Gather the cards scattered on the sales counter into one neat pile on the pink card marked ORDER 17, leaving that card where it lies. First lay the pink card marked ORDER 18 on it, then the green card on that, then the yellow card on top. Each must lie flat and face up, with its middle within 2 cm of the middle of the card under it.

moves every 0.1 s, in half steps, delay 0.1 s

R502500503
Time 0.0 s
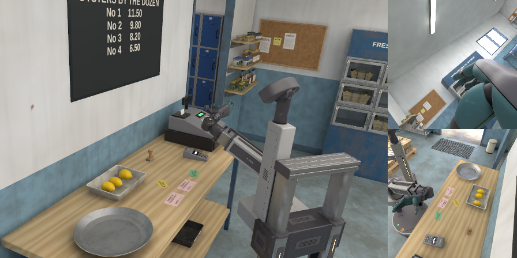C520 R561639762496484599594465498093t515490622i521603619m504605623r487605619l472601598e559670703

R502496503
R501488504e500486500
R501476504e500474500
R502466503e500466500
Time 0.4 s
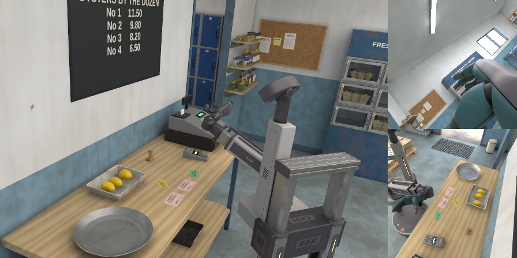C520 R561637762496484599594465498093t515490622i521603619m504605623r487605619l472601598e559669703

R502458503e500458500
R502448503e497448499
R502446503e497446499
R501450504e497452499
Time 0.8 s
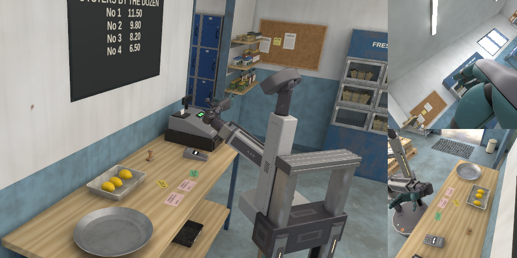C520 R561627762496484599594465498093t515490622i521603619m504605623r487605619l472601598e559659703

R501462504e497462499
R502462503e500462500
R502458503e500458500
R502454503e499454498
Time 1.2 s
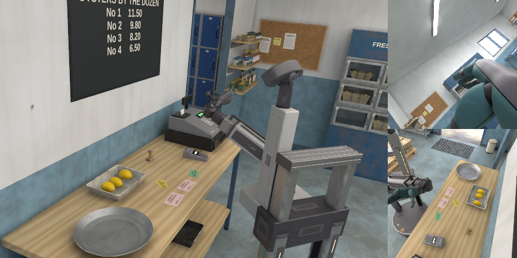C520 R561616762496484599594465498093t515490622i521603619m504605623r487605619l472601598e559647703

R502456503e499456498
R501456504e498456501
R501458504e497456499
R502456503e499456498
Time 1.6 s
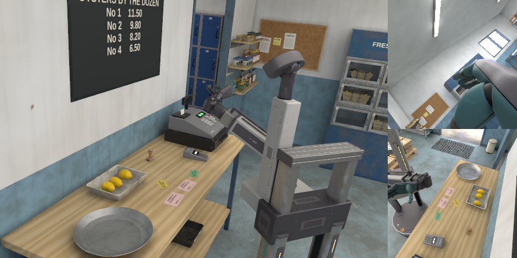C520 R561607762496484599594465498093t515490622i521603619m504605623r487605619l472601598e559640703

R502456503e499456498
R502458503e499456498
R501464504e499462498
R501474504e500472500
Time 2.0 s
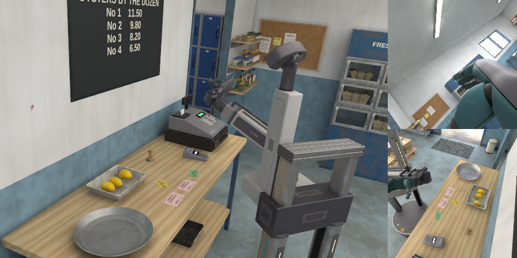C520 R561598762496484599594465498093t515490622i521603619m504605623r487605619l472601598e559630703

R502486503e499486498
hold
hold
hold
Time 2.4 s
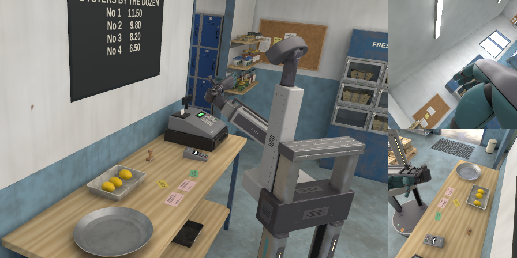C520 R561595762496484599594465498093t515490622i521603619m504605623r487605619l472601598e559626703

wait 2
Rt500496499i500505498m500502499
Rt500487496i500515492m500510495r500506497l500502499
Rt498480491i500522485m500519488r500516491l499509494
Rt500479486i500520484m500519486r500521486l498516486
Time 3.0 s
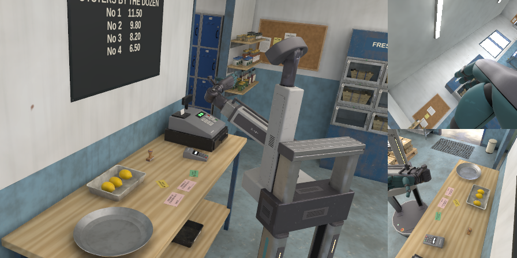C520 R561595762496484599594465498093t515482620i521614614m504612620r487609618l472603598e559626703

Rt500485487m500516486r500519485l498517484
Rt500493492i500506493m500510491r500509491l497513485
Rt501497496m500505495r500505494
Rr500503496l499503495
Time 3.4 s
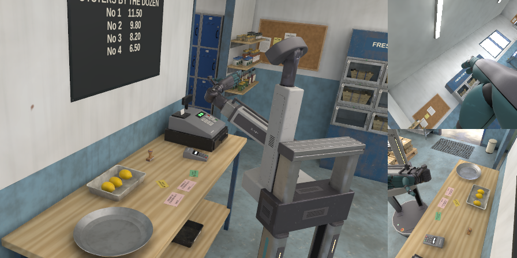C520 R561595762496484599594465498093t514464606i521630600m504631604r487630602l469622580e559626703

R498500504499500498500
R478498507499494491500
R454498511501486480500
R420500510503478465500
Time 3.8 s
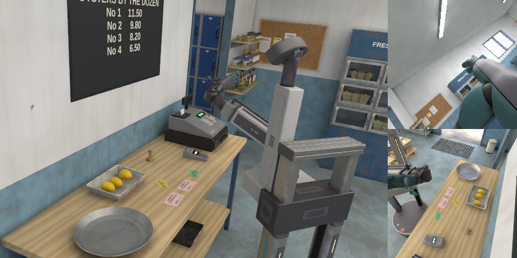C520 R556595762490484598591458503093t515463605i521631599m504632603r487632599l468624577e558627703

R390506508504470452500
R374512502505466446500
R369522493506466443500
R369530483508466442500
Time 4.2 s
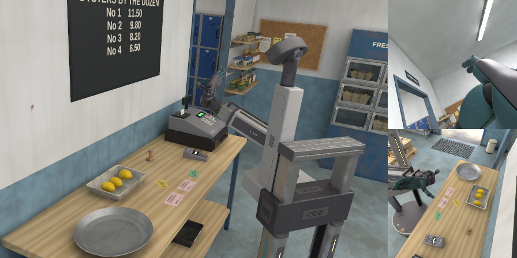C520 R532597762467489594570431517093t515463605i521631599m504632603r487632599l468624577e554632702

R372540477509466441500
R378550468510466443500
R381558461513466443500
R388566454513466443500
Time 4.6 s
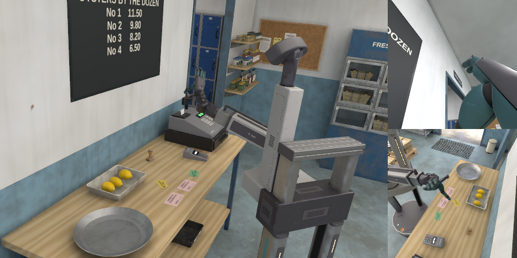C520 R503607756444503583529407523093t515463605i521631599m504632603r487632599l468624577e549638701

R394574448514468445500
R402582442515468447500
R412588438515466447500
R422594436515466447500
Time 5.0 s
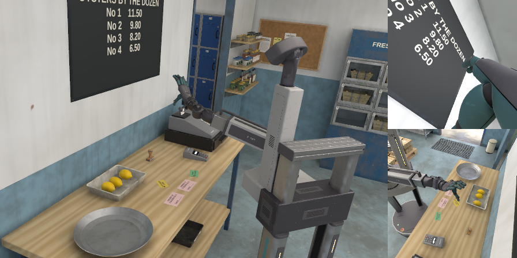C520 R478627741430522568480403511093t515463605i521631599m504632603r487632599l468624577e544647698

R432598432516466449500
R441604429517464450500
R450606428517464450500
R463604433515466454500
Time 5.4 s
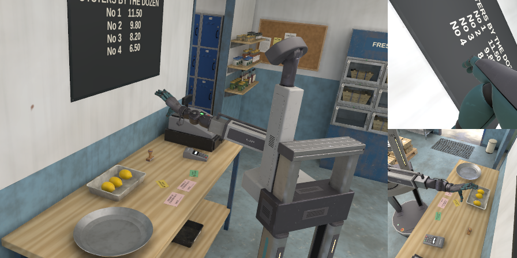C520 R465647727427539556449415492093t515463605i521631599m504632603r487632599l468624577e542652696

R474598436516466458500
R482602433516464458500
R490610427516462456500
R502616427518460455500
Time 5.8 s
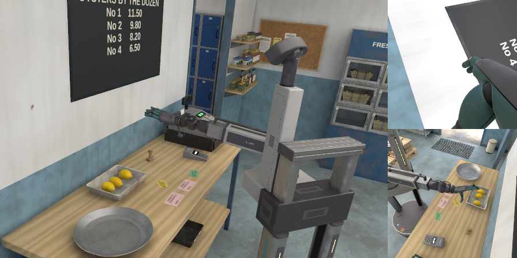C520 R459673709430558542428441463093t515463605i521631599m504632603r487632599l468624577e538660694

R511618426518458455500
R524618427516456456500
R535614429516454456500
R546612431514452455500
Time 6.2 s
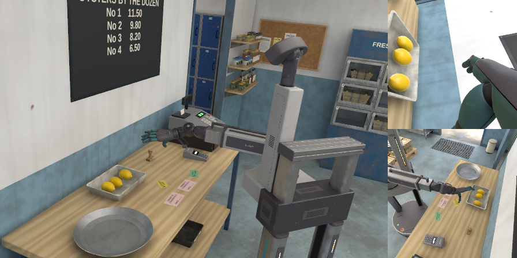C520 R463697694439572532429468437093t515463605i521631599m504632603r487632599l468624577e536666692

R555608435512452456500
R567604439512450456500
R577596442511450455500
R581588449507452457500
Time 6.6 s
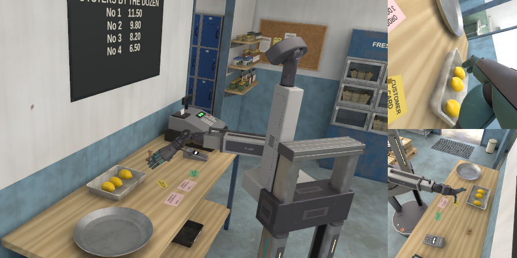C520 R476721679454586522452496413093t515463605i521631599m504632603r487632599l468624577e534674689

R581578459505454461500
R571568470502460467500
R555558478500470474500
R537546487500480481500
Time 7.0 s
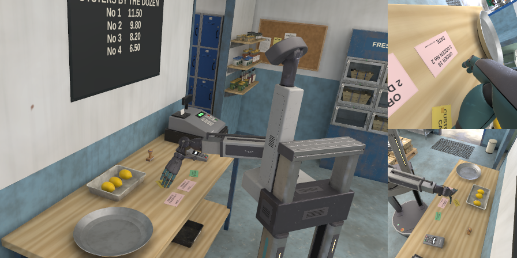C520 R493737670472595514482509402093t515463605i521631599m504632603r487632599l468624577e533682686

R523532495500490488500
R512516500498496494500
R506504501499498498500
R501500502
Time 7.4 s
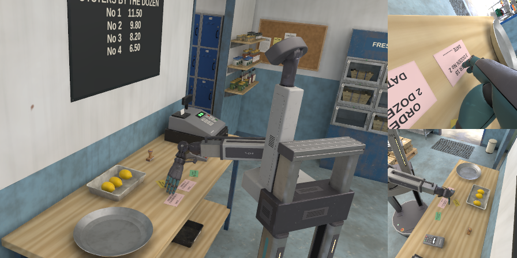C520 R497743669478597512490510401093t515463605i521631599m504632603r487632599l468624577e531687685

hold
hold
hold
hold
R502498506
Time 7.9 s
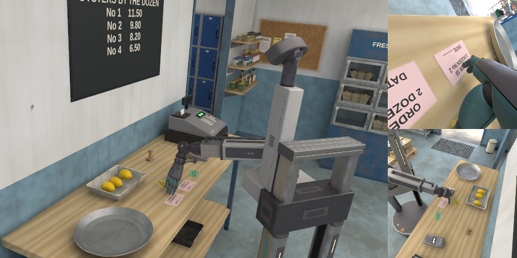C520 R497743669478597512490510401093t515463605i521631599m504632603r487632599l468624577e531687685

hold
hold
hold
R503500501
R506502498
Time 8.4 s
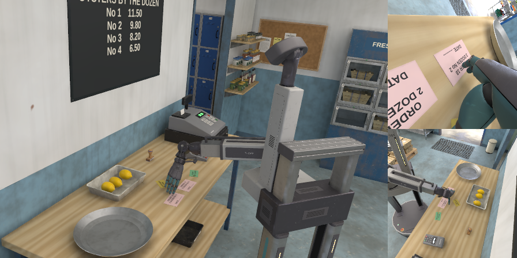C520 R497743669478597512490510401093t515463605i521631599m504632603r487632599l468624577e531687685

R509506496
R511506498
R509506499
R503508501500498500500
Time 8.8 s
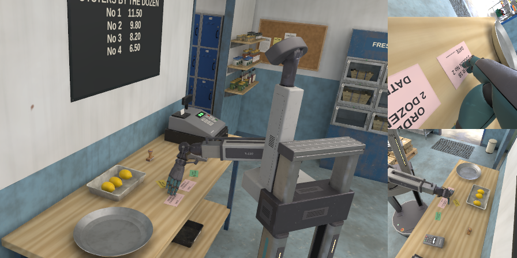C520 R499745668478597512490510401093t515463605i521631599m504632603r487632599l468624577e533688685

R501510502
R502510503
R502510503
R499510503
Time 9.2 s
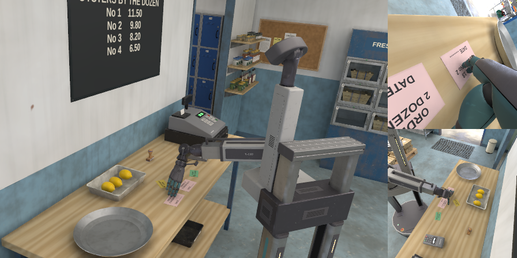C520 R499747668478597512491510401093t515463605i521631599m504632603r487632599l468624577e533690684

R501498502
hold
hold
hold
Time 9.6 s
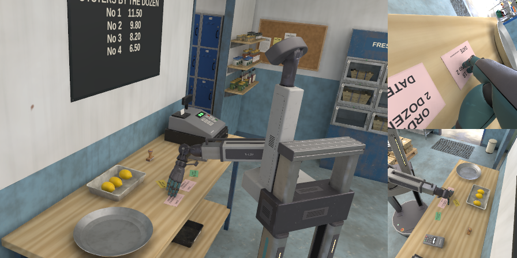C520 R499747668478597511491510401093t515463605i521631599m504632603r487632599l468624577e533690685

Ri500499500
hold
R499500503
R499502503502498499500
R501502504
R500502500500498500500m501499501
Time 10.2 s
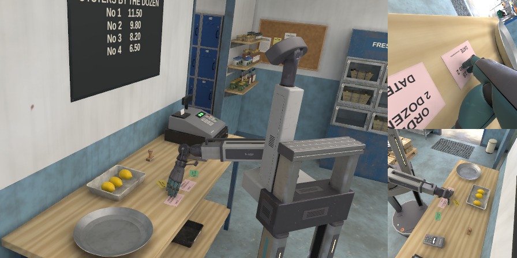C520 R499747668478597512492510401093t515463605i521631598m503633602r487632599l468624577e533690684

R501502490500498500500i500500501
R501502476
R501502461502496499500
R500502452
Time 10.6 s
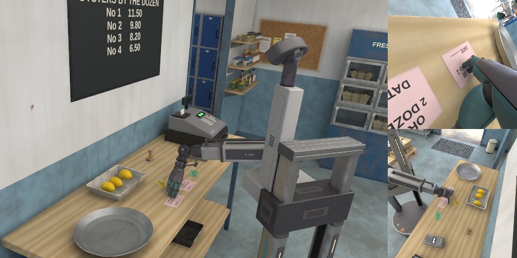C520 R499747664478597511493510401093t515463605i521631599m503633602r487632599l468624577e532690682

R500502450503496501500
R501502447m502498501
R501502447500496500500
R501502447500496500500i501499500
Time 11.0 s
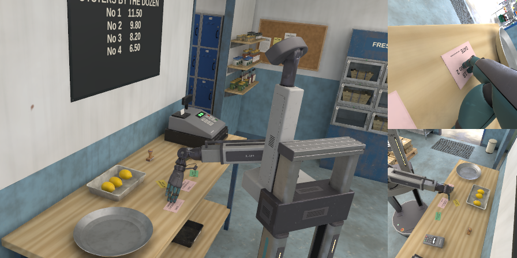C520 R499747653478597511495510401093t515463605i521631599m504632603r487632599l468624577e532690673

R499502448503496501500
R500502450503496501500
R501502447502496499500m501500501
R501502447502496499500
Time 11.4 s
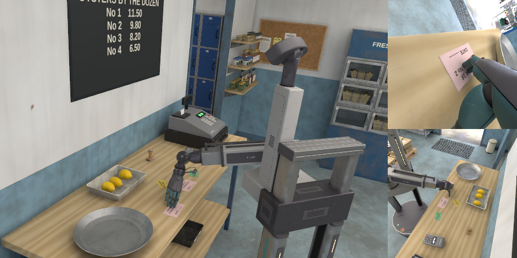C520 R499747641478597510498510400093t515463605i521630599m504632602r487632599l468624577e531690664

R500502450503496501500i500500501
R500502450501496502500m501498502
R501502447501496502500
R501502447502496499500
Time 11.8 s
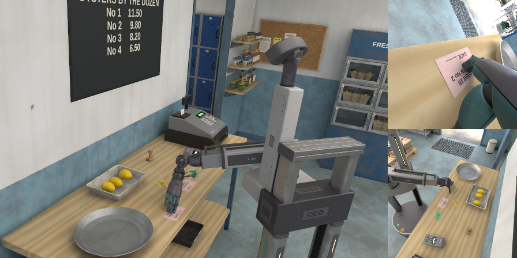C520 R498747629477597509501510400093t515463605i521631599m504633602r487632599l468624577e531690655

R499502448502496499500
R500502450503496501500
R500502450503496501500
R500504450503496501500m500498502
